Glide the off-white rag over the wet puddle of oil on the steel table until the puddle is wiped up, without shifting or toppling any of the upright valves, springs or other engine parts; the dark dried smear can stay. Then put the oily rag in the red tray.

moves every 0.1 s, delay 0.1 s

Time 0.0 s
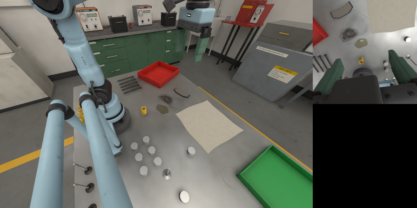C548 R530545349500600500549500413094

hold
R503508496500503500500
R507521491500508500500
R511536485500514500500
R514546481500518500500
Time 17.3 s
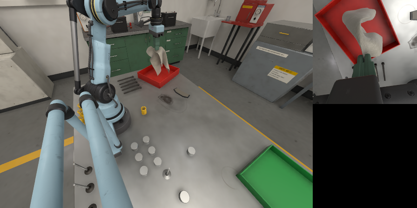C548 R501577431501600502550501414002

R500564500499500500500
R500563500
R500559500
R500553500499500501500
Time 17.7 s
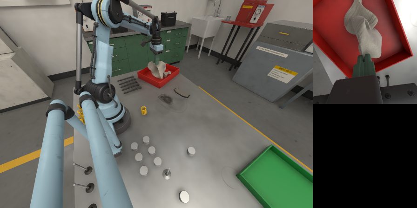C548 R501601431501600501550500414002

R500542500
R500530500
R500517500
R500507500
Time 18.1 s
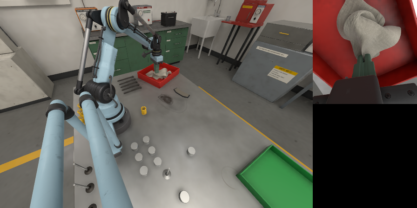C548 R501611431500600500550500413002

hold
hold
hold
R500500500500500500530
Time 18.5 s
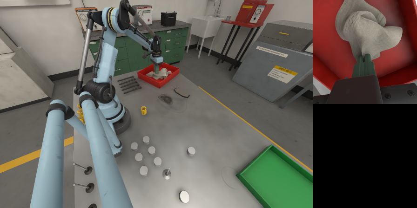C548 R501611431500600500550500413002

hold
hold
hold
hold
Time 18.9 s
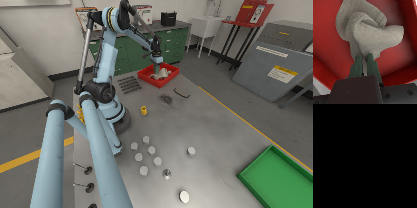C548 R501611431500600500550500413032

hold
R500497500500500500533
R500486500
R500473500
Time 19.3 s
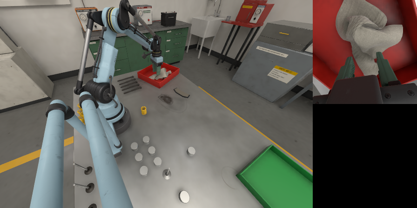C548 R501610431500600500550500413061

R500457500
R500448500
R500444500
R500446500
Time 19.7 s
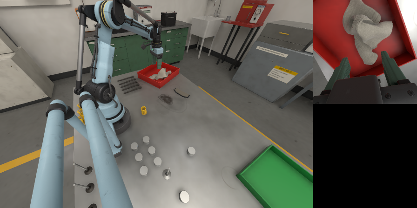C548 R501592431500600500550500413065

R500453500
R500461500
R500476500
hold
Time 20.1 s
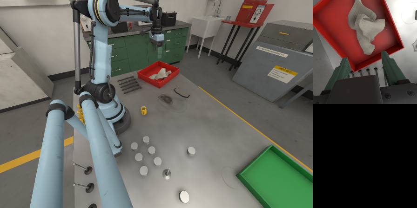C548 R501576431500600500550500413065

hold
hold
hold
hold
